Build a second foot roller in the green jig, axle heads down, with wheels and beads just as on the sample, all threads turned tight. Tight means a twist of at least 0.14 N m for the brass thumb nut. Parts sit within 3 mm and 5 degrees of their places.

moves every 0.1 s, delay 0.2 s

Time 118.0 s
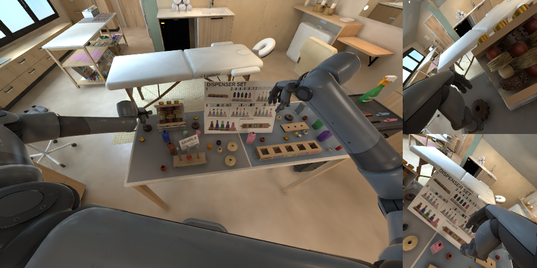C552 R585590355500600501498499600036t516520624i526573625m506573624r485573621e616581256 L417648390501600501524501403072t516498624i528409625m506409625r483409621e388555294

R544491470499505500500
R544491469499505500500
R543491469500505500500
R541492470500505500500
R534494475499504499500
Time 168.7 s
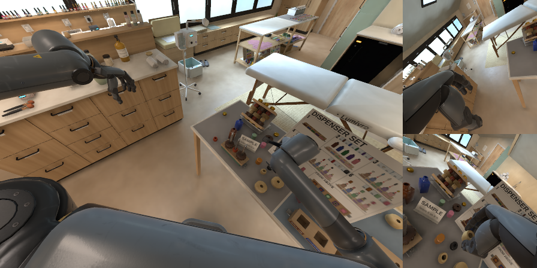C552 R586632322500600499566500575020t517528623i525564625m506565625r486559621e603606223 L425581366500600501473501404062t516493624i527414625m506414624r484414621e379524261

Re500493498 L500497500
hold
hold
hold
hold
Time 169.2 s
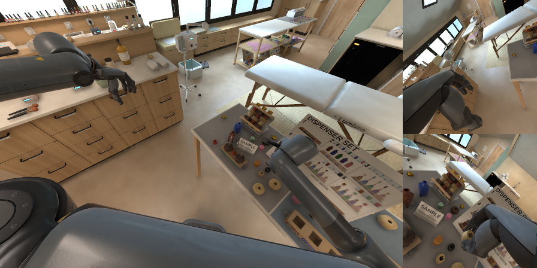C552 R586633322500600499566500575020t517528623i525564625m506565625r486559621e602606222 L425583366500600501473501404062t516493624i527414625m506414624r484414621e379524261

R495498501500498500500
R489497504500496500500
R480494509500493500500
R471491514500491500500
R463489516500489501500
R460488517500488501500
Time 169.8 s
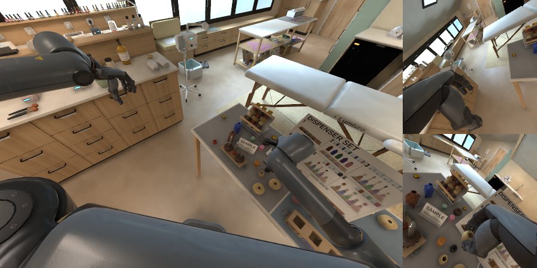C552 R579631325501600499560500580020t517528623i525564625m506565625r486559621e601607229 L425583366500600501473501404062t516493624i527414625m506414624r484414621e379524261

R461489517500488500500
R465492515500489500500
R477503509500493500500e497500514
R491512503501497501500
R499510500
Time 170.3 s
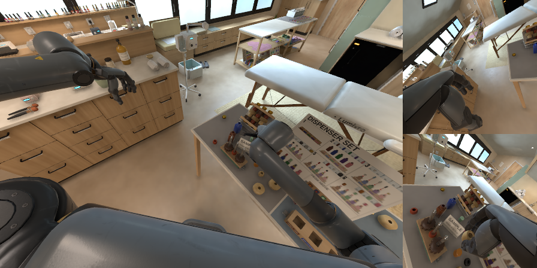C552 R559626334501600499542501591020t517528623i525564625m506565625r486559621e597608242 L425583366500600501473501404062t516493624i527414625m506414624r484414621e379524261

hold
R501501500500500500500
R500500500
hold
hold
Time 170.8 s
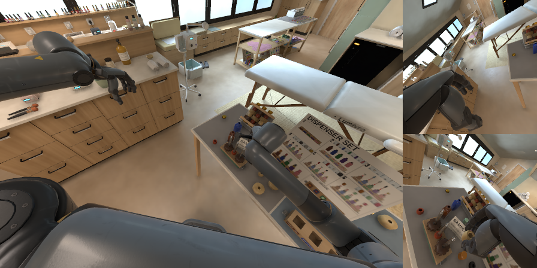C552 R558630335500600500541500591020t517528623i525564625m506565625r486559621e597608242 L425583366500600501473501404062t516493624i527414625m506414624r484414621e379524261

hold
hold
R497503501
R493507503
R491511504
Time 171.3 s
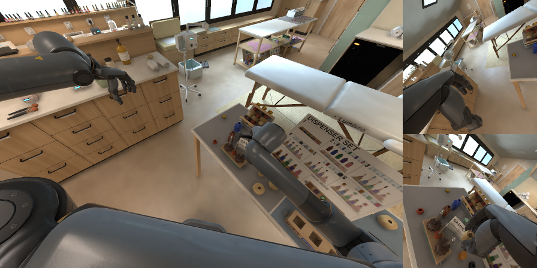C552 R558630335500600500541500591020t517528623i525564625m506565625r486559621e597608242 L425583366500600501473501404062t516493624i527414625m506414624r484414621e379524261

R490513504
R494512502
R498510500
R500510500
R500510500
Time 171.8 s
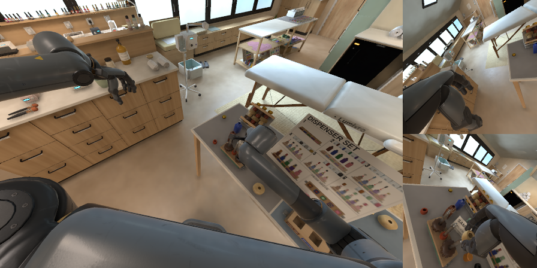C552 R554636336500600499541500591020t517528623i525564625m506565625r486559621e595610242 L425583366500600501473501404062t516493624i527414625m506414624r484414621e379524261

R500513500
R500518500
R500525499
R501531499
R500533500e500502494
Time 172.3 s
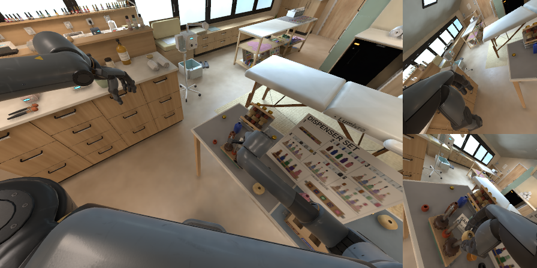C552 R554644337500600499541500591020t517528623i525564625m506565625r486559621e594611240 L425583366500600501473501404062t516493624i527414625m506414624r484414621e379524261

R500531500
R501523500
R500515499
R500507499
hold
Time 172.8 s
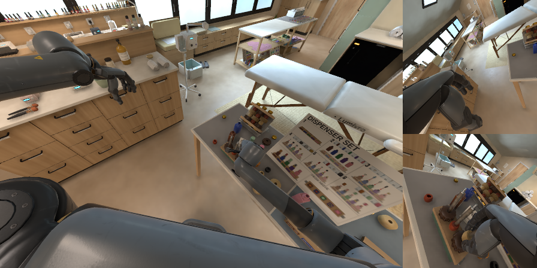C552 R554659336500600499541500591020t517528623i525564625m506565625r486559621e593612237 L425582366500600501473501404062t516493624i527414625m506414624r484414621e379524261

hold
hold
Rt501507499i500495499
Rt500502500i500498500m500499500
Rt500499500i500501500m500501500r500501500
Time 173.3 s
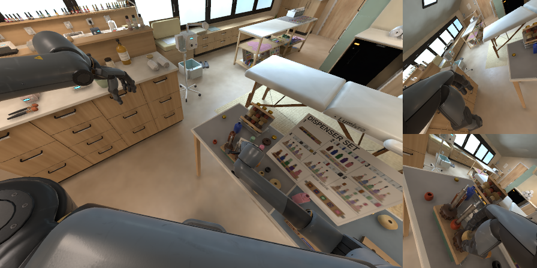C552 R554660336500600500541500591021t517528623i525564625m506565625r486559621e593612237 L425582366500600501473501404062t516493624i527414625m506414624r484414621e379524261

Rt500499500i500502500m500502500r500502500
Rt500498500i500502500m500502500r500503500
Rt500498500i500503500m500503500r500503500
Rt500495500i501507500m500505500r499507500
Rm500505500r499510500
Rr499510500
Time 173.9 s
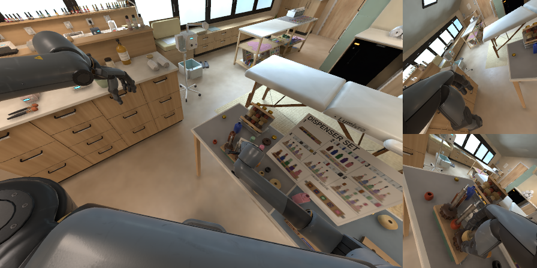C552 R554660336500600500541500591027t517525624i525567625m506568625r486562621e593612237 L425582366500600501473501404062t516493624i527414625m506414624r484414621e379524261

hold
hold
hold
R500499500
R500493501
R500485501
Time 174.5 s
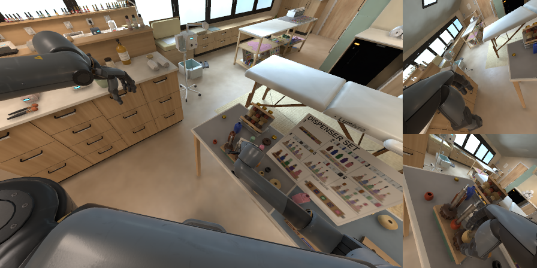C552 R554660336500600500541500591035t517521624i526573625m506573625r485573621e593612237 L425582366500600501473501404062t516493624i527414625m506414624r484414621e379524261

R500473500
R500462500
R500455500e506494510
R501455500500499500500
R504463501500495500500
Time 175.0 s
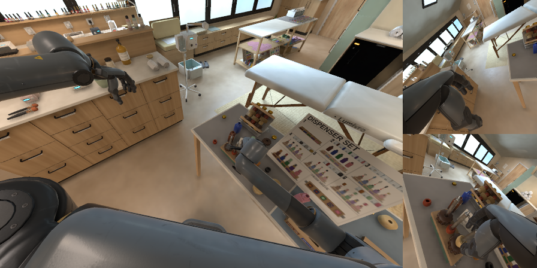C552 R554644337500600500541500591036t517521624i526573625m506573625r485573621e595611240 L425582366500600501473501404062t516493624i527414625m506414624r484414621e379524261

R507473503499491500500 L500500500
R513484504499487500500
R516492505500484500500
R517495506500482500500
R517495505500482500500
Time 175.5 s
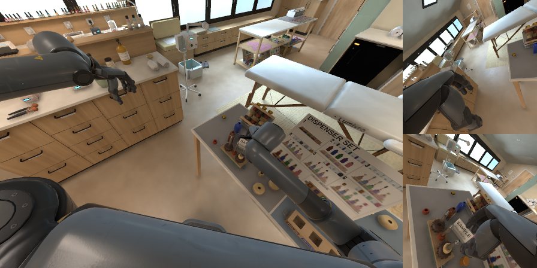C552 R559631338500600499525501597036t517521624i526573625m506573625r485573621e602605241 L425583366500600501473501404062t516493624i527414625m506414624r484414621e379524261

R517495505500482500500
R517496505501482500500
R517496505501482501500
R516497504500483501500
R515499502500483500500
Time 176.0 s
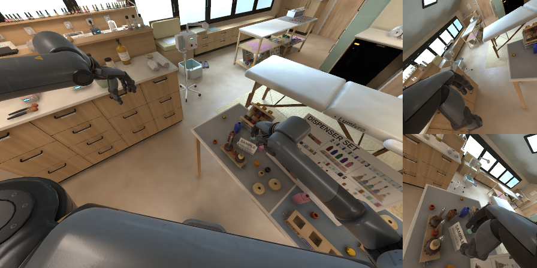C552 R569628341500600500487500599036t517521624i526573625m506573625r485573621e611597237 L425583366500600501473501404062t516493624i527414625m506414624r484414621e379524261

R514501500500482500500
R513503499500482500500
R511505498500482500500
R511507496500482500500
R510509494500482500500
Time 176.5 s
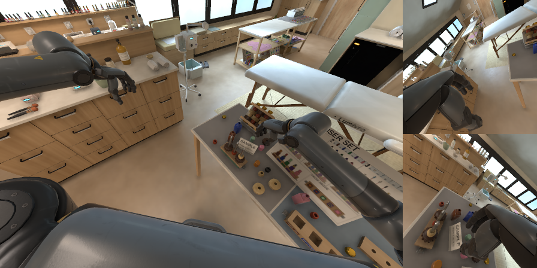C552 R576629341500600500454501589036t517521624i526573625m506573625r485573621e617588236 L425583366500600501473501404062t516493624i527414625m506414624r484414621e379524261

R509511492500482500500
R508513490500482500500
R506515489500482500500
R505516488500482500500
R505518486500482500500
